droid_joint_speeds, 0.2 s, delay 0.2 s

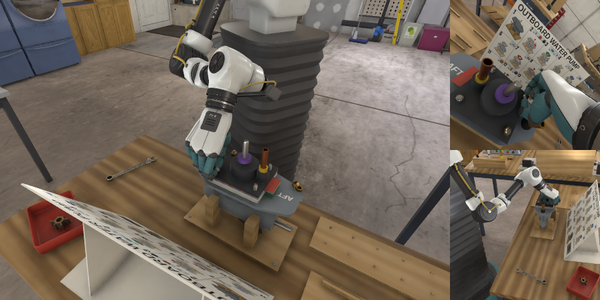R joints 0 33 107 2 -85 59, 416 -459 190, 0 0 -100, 62 -79 0, 1, tips 16 35 106, 18 59 107, 7 43 71, -10 40 63, -21 39 57. Torso joints 450. Base. Camera 781 -631 562, -70 38 -61, 47 88 1

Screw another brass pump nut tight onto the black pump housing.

[-0.45, 0.58, 0.34, 0.90, 0.72, -0.74, 0.94, 0.001, -0.016, -0.002, 0.000, 0.009, -0.001, 0.000, 0.000, 0.000, 0.000, 0.000, 0.000, 0.000, 0.000, 0.000, 0.000, 0.000, 0.000, 0.00]
